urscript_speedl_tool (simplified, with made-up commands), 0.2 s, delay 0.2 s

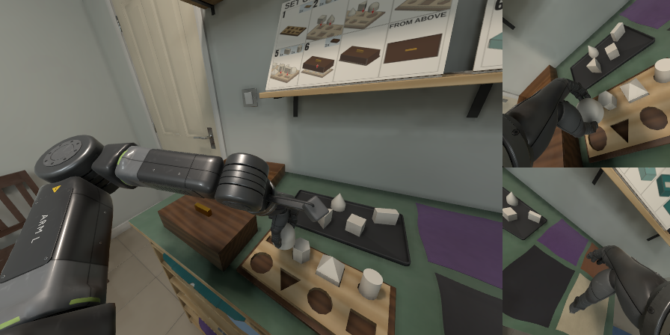R 464 145 23, 0 100 0, 56 0 83, 96, tips 15 -12 123, 21 106 124, 4 106 125, -13 107 122, -28 104 102. L 47 319 297, 1 100 1, -55 2 -83, 49, tips 15 -14 124, 24 -77 125, 6 -78 125, -10 -42 56, -22 -42 51. Base. Head 34 17. Camera 429, -4 43 90, 100 10 0

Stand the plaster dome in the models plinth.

right: speedl(in_tool([0.000, 0.000, 0.000, 0.00, 0.00, 0.00]), a=5)
right: rq_move(0)
right: set_thumb([0.000, 0.000, 0.000])
right: set_index([0.000, 0.000, 0.000])
right: set_middle([0.000, 0.000, 0.000])
right: set_ring([0.000, 0.000, 0.000])
right: set_little([0.000, 0.000, 0.000])
left: speedl(in_tool([-0.067, 0.056, 0.007, -0.01, -0.03, -0.03]), a=5)
left: rq_move(166)
left: set_thumb([0.000, 0.000, 0.000])
left: set_index([0.000, 0.000, 0.000])
left: set_middle([0.000, 0.000, 0.000])
left: set_ring([0.000, 0.000, 0.000])
left: set_little([0.000, 0.000, 0.000])
set_base([0.000, 0.000, 0.00])
set_head([0.00, 0.00])
